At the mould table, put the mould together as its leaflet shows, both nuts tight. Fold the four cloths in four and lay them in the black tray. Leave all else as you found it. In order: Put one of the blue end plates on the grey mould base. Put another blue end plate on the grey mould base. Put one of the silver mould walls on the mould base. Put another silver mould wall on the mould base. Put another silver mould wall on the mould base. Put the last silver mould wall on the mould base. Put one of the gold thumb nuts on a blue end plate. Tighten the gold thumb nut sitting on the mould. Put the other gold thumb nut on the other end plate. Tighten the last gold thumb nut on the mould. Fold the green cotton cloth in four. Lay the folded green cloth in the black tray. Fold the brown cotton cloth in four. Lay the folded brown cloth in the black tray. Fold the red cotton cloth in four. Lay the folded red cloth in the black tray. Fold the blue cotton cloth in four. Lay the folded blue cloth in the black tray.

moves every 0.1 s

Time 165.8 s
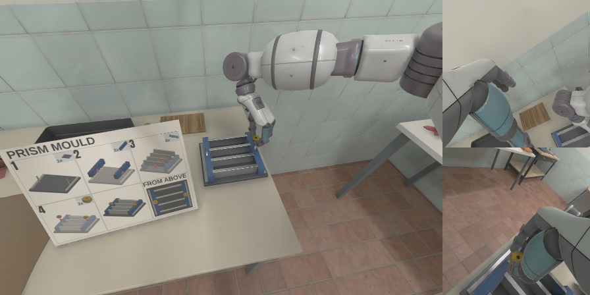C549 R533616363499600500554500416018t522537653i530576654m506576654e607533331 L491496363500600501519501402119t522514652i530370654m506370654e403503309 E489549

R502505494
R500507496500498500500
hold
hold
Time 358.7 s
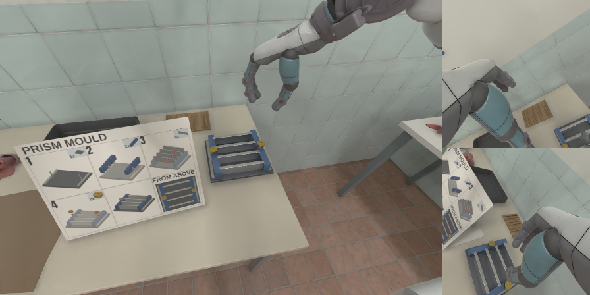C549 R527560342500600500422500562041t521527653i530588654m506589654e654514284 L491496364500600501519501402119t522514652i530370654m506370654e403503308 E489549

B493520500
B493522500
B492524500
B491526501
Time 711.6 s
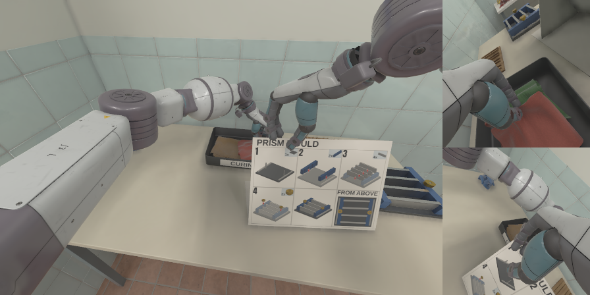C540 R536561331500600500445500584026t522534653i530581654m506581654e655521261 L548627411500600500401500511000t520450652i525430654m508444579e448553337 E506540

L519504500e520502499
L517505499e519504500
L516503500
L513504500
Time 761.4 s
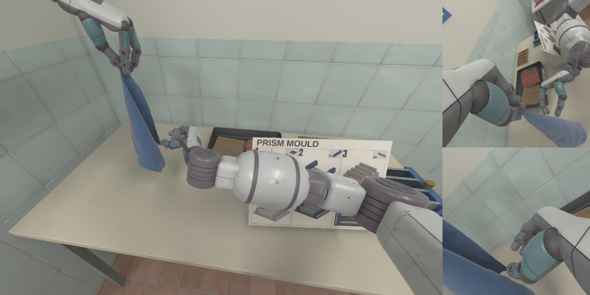C540 R452595375416534542545500590026t521534653i530581654m506581654e597593304 L435533374502599514403505477000t517450653i532442654m506436656e347529285 E506540

hold
hold
hold
hold
hold
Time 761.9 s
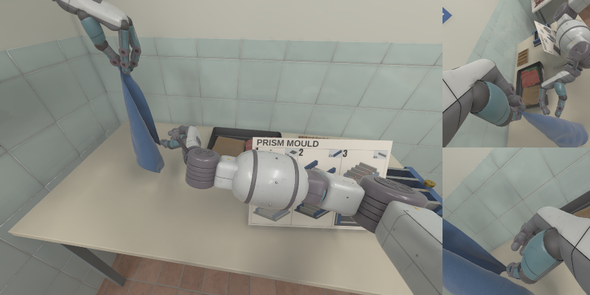C540 R452595375416534542545500589026t521534653i530581654m506581654e596593305 L435533374502599514403505477000t517450653i532442654m506436656e347529285 E506540

R498501501
R496502502
R493503503
R492503504
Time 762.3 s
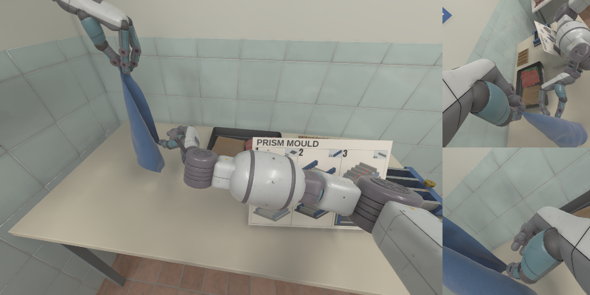C540 R450596376416534542545500589026t521534653i530581654m506581654e595594305 L435533374502599514403505477000t517450653i532442654m506436656e347529285 E506540

R491503504
R491504505e491500503
R491504505e490499504
R491504505e490500503
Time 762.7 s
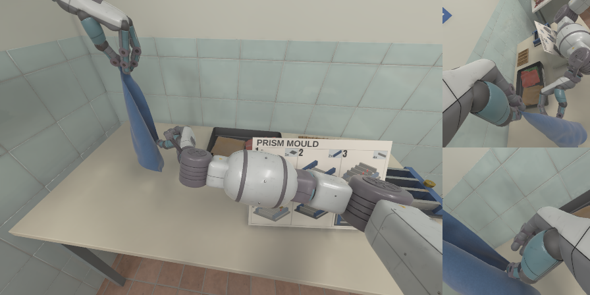C540 R446597378416534542545500590026t521534653i530581654m506581654e591594306 L435533374502599514403505477000t517450653i532442654m506436656e347529285 E506540

R492504504e491502502
R492503504
R493502503
R494502503e491511497
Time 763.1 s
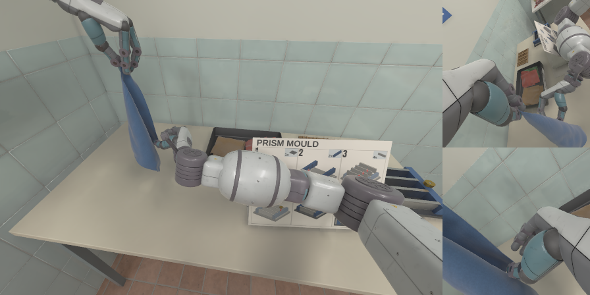C540 R443599379416534542545500589026t521534653i530581654m506581654e588595307 L435533374502599514403505477000t517450653i532442654m506436656e347529285 E506540

R496502503e492515495
R496503501e493516494
hold
R499500500
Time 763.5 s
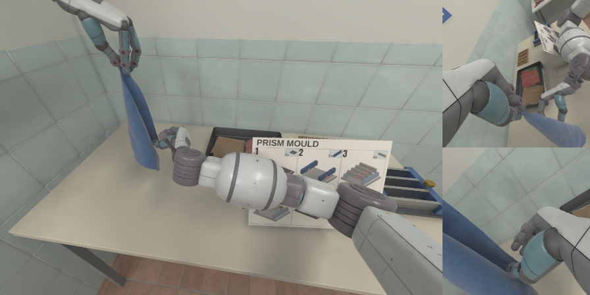C540 R442599380416534542545500589026t521534653i530581654m506581654e585600305 L435533374502599514403505477000t517450653i532442654m506436656e347529285 E506540

hold
hold
hold
hold
hold
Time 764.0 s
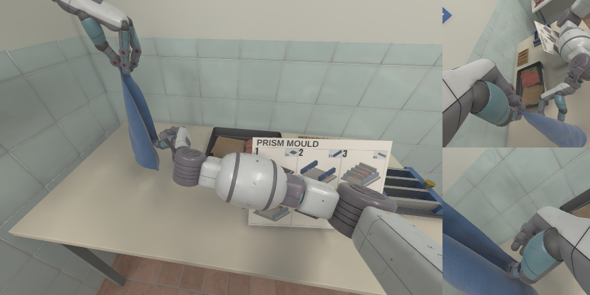C540 R442599380416534542545500589026t521534653i530581654m506581654e585600305 L435533374502599514403505477000t517450653i532442654m506436656e347529285 E506540

hold
hold
hold
hold
hold
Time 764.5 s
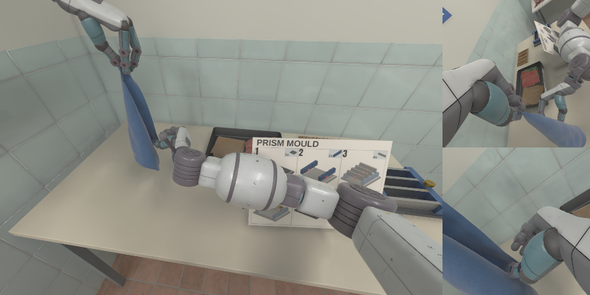C540 R442599380416534542545500589026t521534653i530581654m506581654e585600305 L435533374502599514403505477000t517450653i532442654m506436656e347529285 E506540

hold
R499500499t500502500i500499500m500499500
R498500497t500505500i500496500m500496500
R496500496t500505500i500495500m500495500
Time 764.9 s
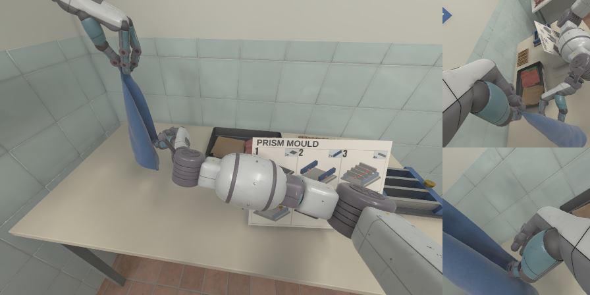C540 R442599379416534542545500589021t522537653i530579655m506579654e585600305 L435533374502599514403505477000t517450653i532442654m506436656e347529285 E506540

R496500496t500505500i500495500m500495500
R497500497t500505500i500495500m500495500
R498501497t500504500i500495500m500495500
Rt500505500i500495500m500495500
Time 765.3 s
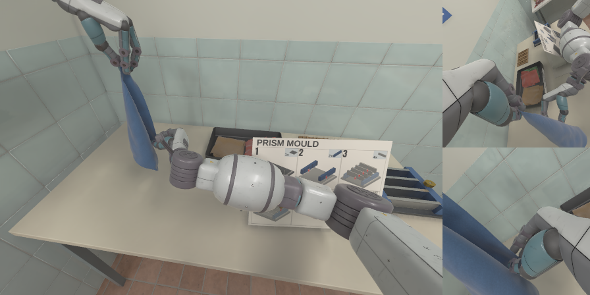C540 R440599378416534542545500589009t522543653i530573655m506572655e584601305 L435533374502599514403505477000t517450653i532442654m506436656e347529285 E506540

Rt500505500i500495500m500495500
Rt500505500i500495500m500495500
Rt500505500i500495500m500495500
R500500500t500505500i500494500m500495500
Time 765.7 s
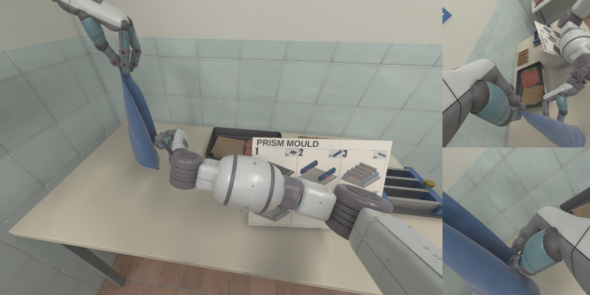C540 R440599378416534542545500589000t522548654i530568655m506566655e584601305 L435533374502599514403505477000t517450653i532442654m506436656e347529285 E506540

Rt499505500i500494500m500495500
Rt500507500i500493499m500495500
Rt500509498i500493498m500498499
Rt502520493i499485495m501495497
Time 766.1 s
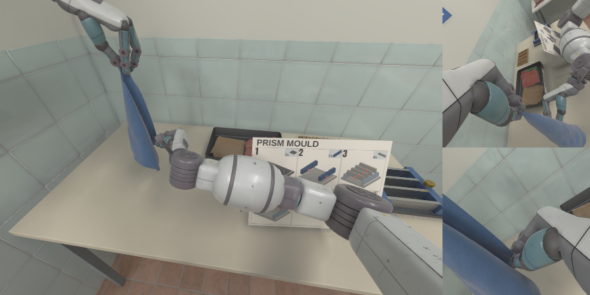C540 R440599378416534542545500589000t521548655i530566656m506562655e584601305 L435533374502599514403505477000t517450653i532442654m506436656e347529285 E506540

Rt503531488i498478491m501491495
Rt504534486i498477490m501490495
hold
Ri493483492
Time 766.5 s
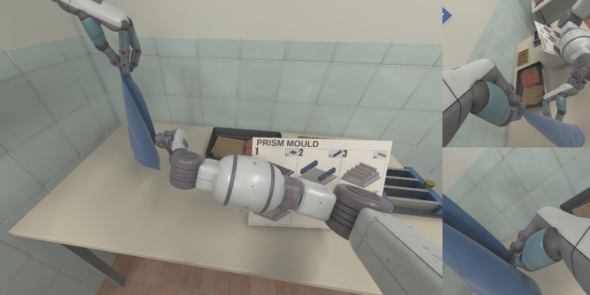C540 R440599378416534542545500589000t520551654i533563655m506561654e584601305 L435533374502599514403505477000t517450653i532442654m506436656e347529285 E506540

Ri495480491
hold
Ri493481492
Ri495480491
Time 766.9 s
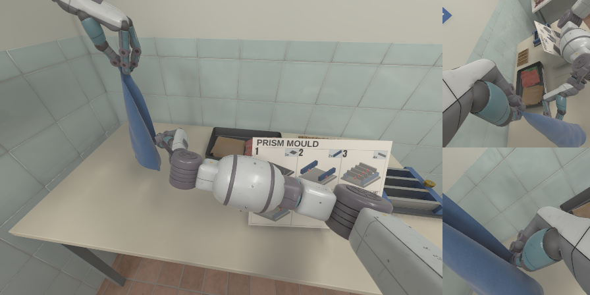C540 R440599378416534542545500589000t520552654i533563655m506560654e584601305 L435533374502599514403505477000t517450653i532442654m506436656e347529285 E506540

hold
hold
Ri498479491
hold
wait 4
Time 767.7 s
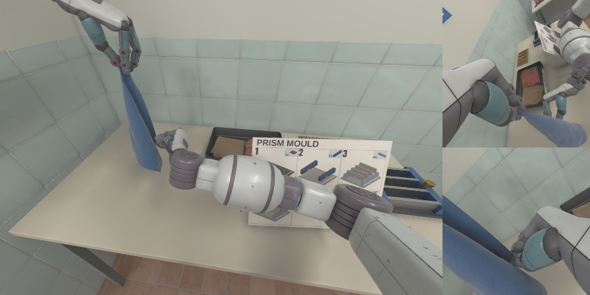C540 R440599378416534542545500589000t518551654i529563655m506560654e584601305 L435533374502599514403505477000t517450653i532442654m506436656e347529285 E506540

hold
R505498500499500498500 L499501500501501500500
R512496500498499495500 L498503501502501500500
R519494500498498492500e519476506 L496504502503502499500
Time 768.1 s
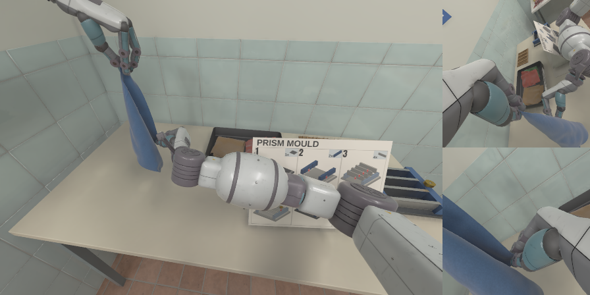C540 R444599378417538541544499590000t518551654i529563655m506560654e585600305 L435534375502599516402505479000t517450653i532442654m506436656e347529285 E506540

R523494500497497490500e523470508 L495505502503503499500
R525492500496497488500e524466508 L494506502504503499500
R525492500496496487500e523466507 L493508503504503499500
R523489501496496486500e521463507 L492508504504504499500
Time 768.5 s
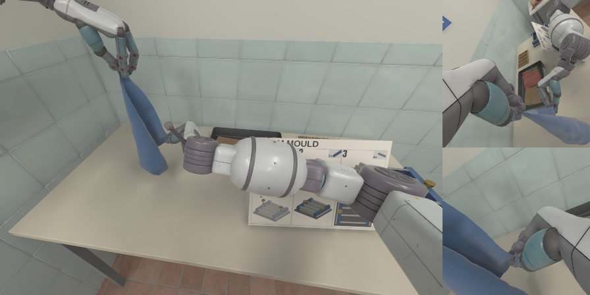C540 R453596377423553536540496592000t518551654i529563655m506561654e595588308 L432536376504598521402508484000t517450653i532442654m506436656e345531283 E506540

R522490501496496486500e518463507 L492510504504504499500
R521488502496497487500e515463507 L492510505505504499500
R520488502495497487500 L491510505505504498500
R518486502495496487500 L491510505504504498500
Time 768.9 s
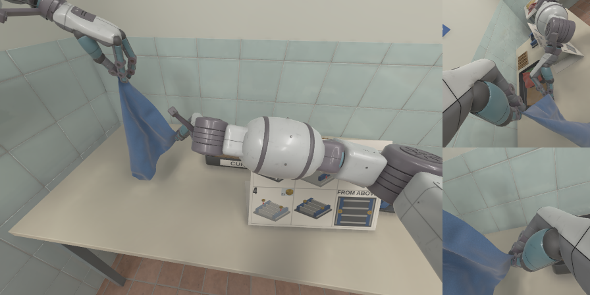C540 R462592378432568529535495593000t518551654i529563655m506562654e601574310 L429540378508596526401511490000t517450653i532442654m506436656e343534280 E506540

R516486503496496486500 L490511505504503499500
R514486503496496486500 L490512505504503499500
R513485503496497487500e501464506 L490513505505504499500
R511485503495497487500 L489512506505504499500
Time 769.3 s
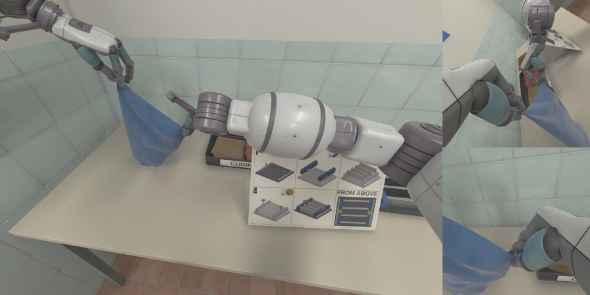C540 R468588379444580522530494595000t518552654i529564655m506562655e603561313 L426545381511594532401513496000t517450653i532442654m506436656e341537277 E506540

R510484504496497487500 L490512506505504499500
R508485504496496486500 L489513506504504499500
R507483504496496487500 L489513506504504499500
R505482504495497487500 L489513507504503499500
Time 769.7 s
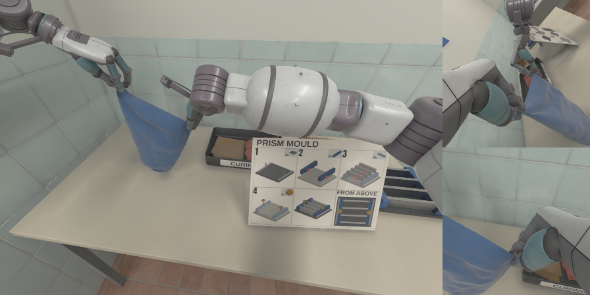C540 R472582380459590515524495597000t518552654i529564655m506562655e601549315 L421550383514592537401514502000t517450653i532442654m506436656e340539275 E506540

R504482504496497487500e487468507 L489513506505503499500
R502482505496497486500 L488514506505504499500e497503495
R501481505496496486500 L488514506505504499500
R498480505496496487500 L488513507504504499500
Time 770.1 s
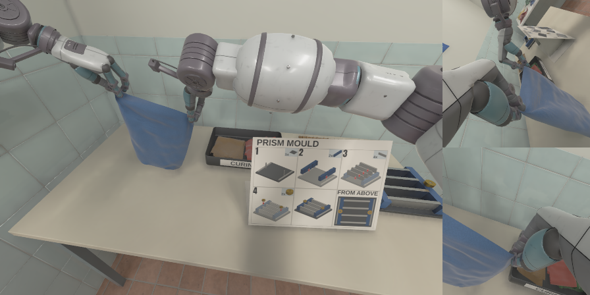C540 R474574381476597508518496598000t518552654i529564655m506562655e595536318 L417555386517589542402515508000t517450653i532442654m506436656e339540273 E506540

R498481505496497487500 L488514507504504499500
R496483505496497488500 L489514507504504499500
R495484505497497489500 L489513506504503499500
R495486505497498490500 L491511505503502499500
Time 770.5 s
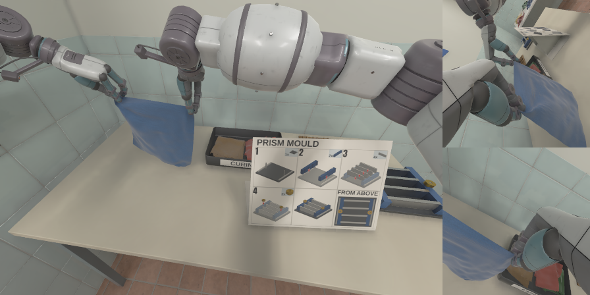C540 R473568383491600503514499599000t518552654i529563655m506562655e586527320 L413560389521587545402516514000t517450653i532442654m506436656e338543272 E506540

R495487504498498492500e482479502 L492509504503502499500
R496490503498498493500e486484501 L494507504503502500500
R498492502499499495500 L495505503
R499496501 L498503502501501500500
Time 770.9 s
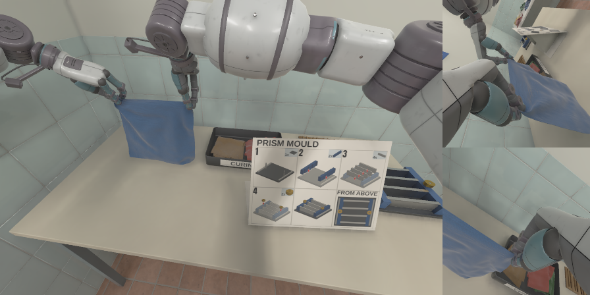C540 R472565384500600500512500599000t518552654i529563655m506562655e580521321 L411563391523585547403516517000t517450653i532442654m506436656e338544271 E506540

R500499501500500499500
L500500500
hold
hold
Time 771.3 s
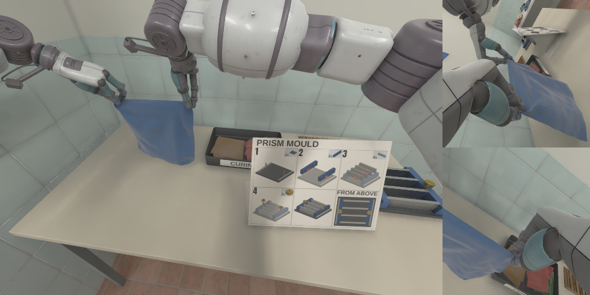C540 R472564384500600500512500599000t518552654i529563655m506562655e579521321 L411564391523585547403517517000t517450653i532442654m506436656e338544271 E506540

hold
hold
hold
hold
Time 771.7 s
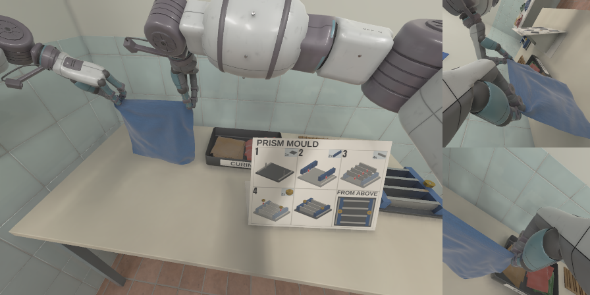C540 R472564384500600500512500599000t518552654i529563655m506562655e579521321 L411564391523585547403517517000t517450653i532442654m506436656e338544271 E506540

hold
hold
hold
hold
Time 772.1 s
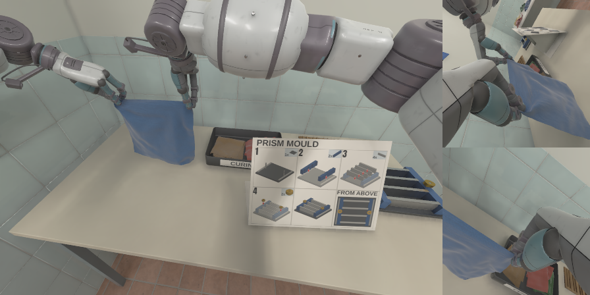C540 R472564384500600500512500599000t518552654i529563655m506562655e579521321 L411564391523585547403517517000t517450653i532442654m506436656e338544271 E506540

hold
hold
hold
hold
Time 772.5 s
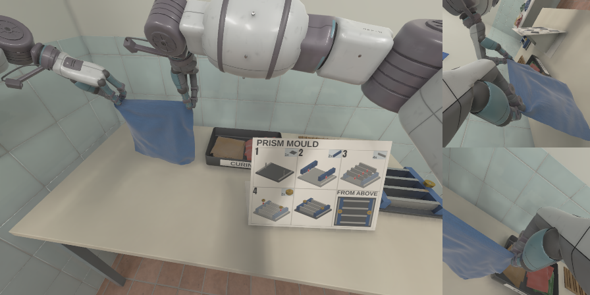C540 R472564384500600500512500599000t518552654i529563655m506562655e579521321 L411564391523585547403517517000t517450653i532442654m506436656e338544271 E506540

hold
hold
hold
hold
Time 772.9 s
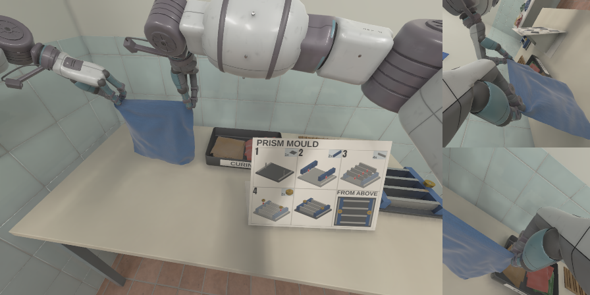C540 R472564384500600500512500599000t518552654i529563655m506562655e579521321 L411564391523585547403517517000t517450653i532442654m506436656e338544271 E506540

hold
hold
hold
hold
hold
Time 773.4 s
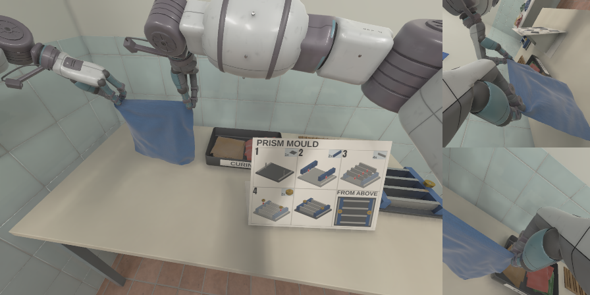C540 R472564384500600500512500599000t518552654i529563655m506562655e579521321 L411564391523585547403517517000t517450653i532442654m506436656e338544271 E506540

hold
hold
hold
R500502504 L499504504
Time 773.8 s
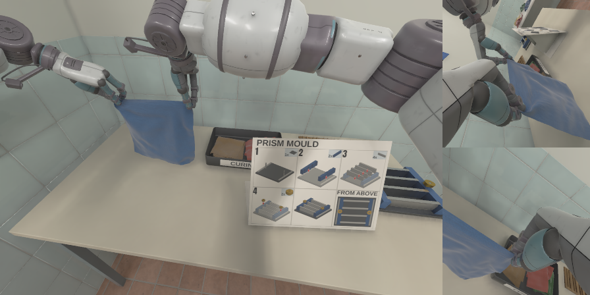C540 R472564384500600500512500599000t518552654i529563655m506562655e579521321 L411564391523585547403517517000t517450653i532442654m506436656e338544271 E506540

R500505508 L498508508
R500510511 L497514512
R500514511 L497517512
R501518508 L497520508
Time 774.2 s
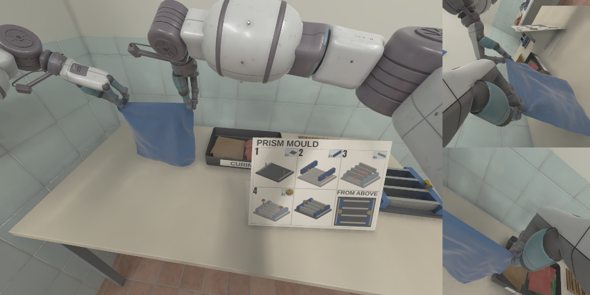C540 R471569388500600500512500599000t518552654i529563655m506562655e578523322 L410569395523585547403517517000t517450653i532442654m506436656e339546274 E506540

R501520502 L498521502
R501520494e505508500 L498521494
R500518487e504506500 L498518487
R500514481e506504499 L497513480499500501500
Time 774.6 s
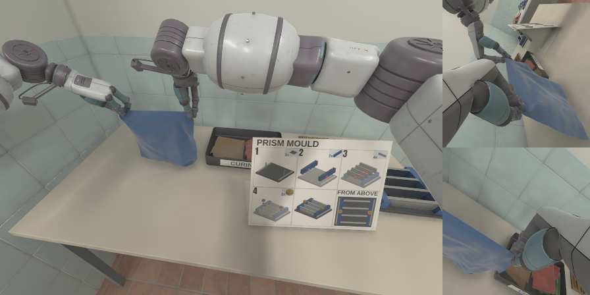C540 R471576385500600500512500599000t518552654i529563655m506562655e579526322 L409577392523585547403517517000t517450653i532442654m506436656e338548271 E506540

R499511476 L497509476498500500500
R499509475 L497508475498500500500
R499510475 L497510475497500500500
R500511476 L498511476497500501500
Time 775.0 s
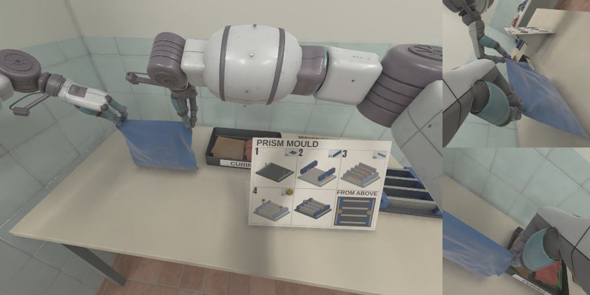C540 R470580376500600501512499599000t518552654i529563655m506562655e581529322 L408581383523587545403517517000t517450653i532442654m506436656e334548264 E506540

R500514476e505503499 L498513476497500501500
R500515477 L498515477497500500500
R500515477 L497515478497500500500
R500516478 L498515478497500500500
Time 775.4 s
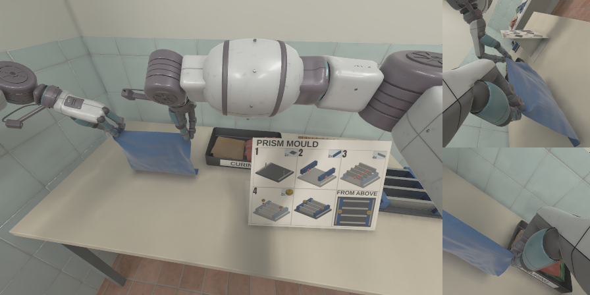C540 R470586367500600501512500599000t518552654i529563655m506562655e582531322 L408587374522588541403517516000t517450653i532442654m506436656e332547257 E506540

R500517478 L498515478497500501500
R500517479 L498516479497500501500
R500518479e499508501 L498517479497500500500
R500519480e499508501 L498519480497500500500
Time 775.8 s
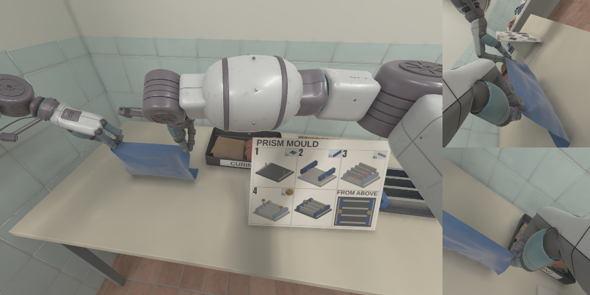C540 R469593358500600500512500599000t518552654i529563655m506562655e582534322 L407593365522590538403517515000t517450653i532442654m506436656e330546250 E506540

R499519480e499508501 L497519480497500500500
R499519481e500508500 L498519481497500500500
R500520481 L498519481497500501500
R500519481 L498519481497500501500
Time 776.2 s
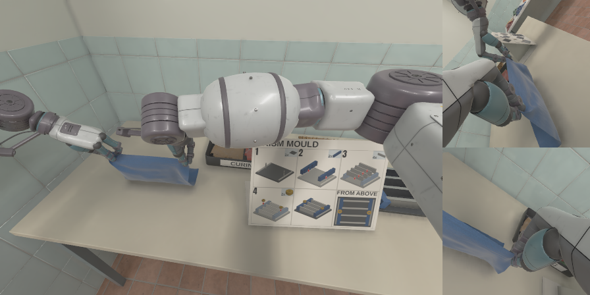C540 R468601351500600500512500599000t518552654i529563655m506562655e582538322 L407601358521591535402517514000t517450653i532442654m506436656e328545245 E506540

R500521480 L498520481497501500500
R500520481 L498520481497500500500
R500520481 L498519482497500500500
R500519483e497509501 L498519483497500501500
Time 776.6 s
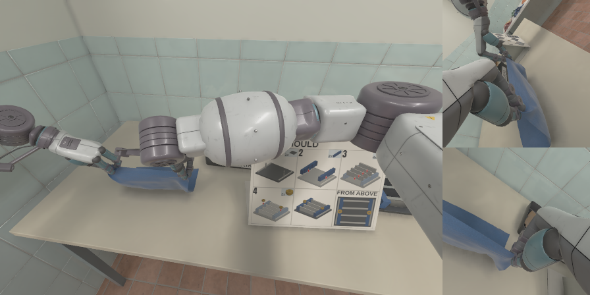C540 R468609343500600500512500599000t518552654i529563655m506562655e581544323 L406609351521593531403518514000t517450653i532442654m506436656e327544241 E506540

R500517484 L499517484497500501500
R501515486 L499515486497500501500
R500512488 L498512488
R500511490 L499510491498500500500
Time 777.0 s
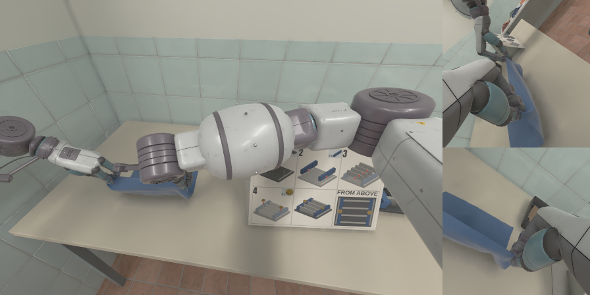C540 R468614338500600500512500599000t518552654i529563655m506562655e580547323 L406615345520594529402517513000t517450653i532442654m506436656e327543238 E506540

R500508493 L499508493
R501505496
L499501498
hold
L499500499
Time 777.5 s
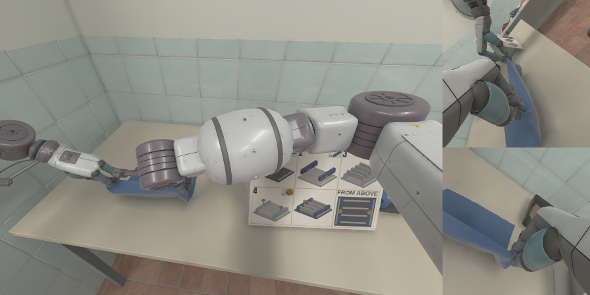C540 R468616337500600500512500599000t518552654i529563655m506562655e579548323 L406616344521594528402518513000t517450653i532442654m506436656e327543237 E506540

hold
R501500502 L499501502
R501501507500500499500 L499501506499500500500
R501502513500500498500e498495501 L499502511
R501504518500500497500 L500503515499500501500
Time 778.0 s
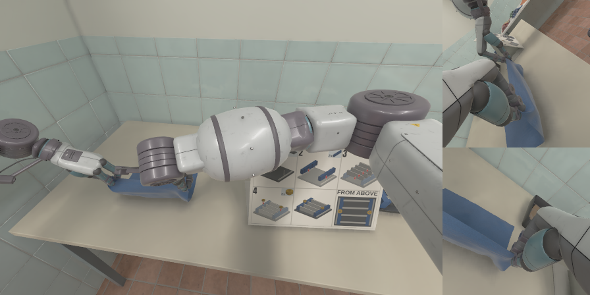C540 R468616340501600500512500599000t518552654i529563655m506562655e579548323 L406617347521594527403518513000t517450653i532442654m506436656e327544239 E506540

R501504521499500497500 L499504519498500501500
R501504524499500497500 L499504521
R501505525500500497500 L499505522498500500500e505507522
R501506524500500497500 L499507522
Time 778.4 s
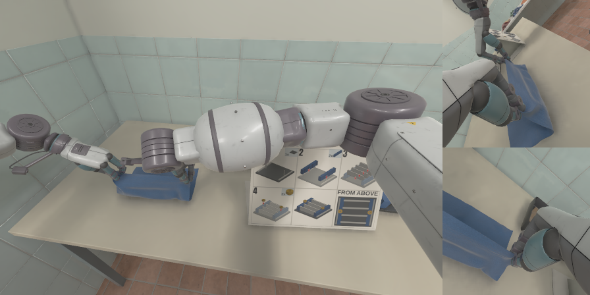C540 R468618349506600499512500599000t518552654i529563655m506562655e577547323 L406619354521595524403518513000t517450653i532442654m506436656e329548247 E506540

R500508524500500497500e493497501 L499507522498500501500
R500509524500500497500 L499510521
R500510524500500497500 L499510522498500501500
R501512523500500497500 L499512521498500501500
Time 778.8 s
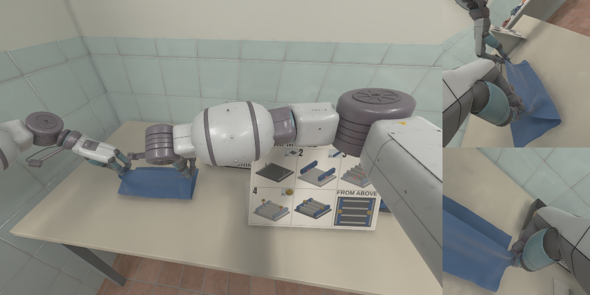C540 R468622359510599498512501599000t518552654i529563655m506562655e574548324 L406623363520595522402518513000t517450653i532442654m506436656e332551256 E506540

R501511523500500497500 L500511522498499501500
R501511523501500497500e492501502 L499512522498499501500
R501512522501500497500e491501502 L499512521498500501500
R501514521e492503501 L499513521498500501500
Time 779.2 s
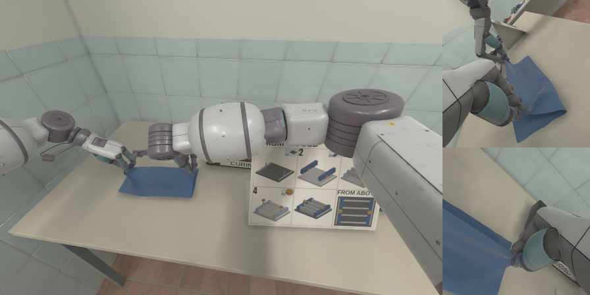C540 R468627367514599498512500599000t518552654i529563655m506562655e570548325 L406627371520596519402518512000t517450653i532442654m506436656e336555265 E506540

R501513520500500498500 L499512520498500501500
R502512518 L500513518
R502512516500499498500 L500512515499500501500
R502510514 L499510513
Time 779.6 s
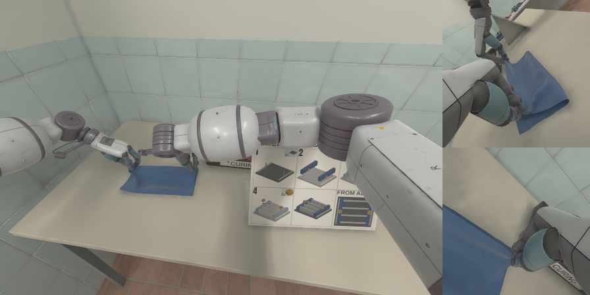C540 R468632374516599498511500599000t518552654i529563655m506562655e568551325 L406633378520597517402518512000t517450653i532442654m506436656e340559272 E506540

R501509511 L499508511499499501500
R501507509 L499506509
R501505506500500499500 L499504506
L499502502500500500500
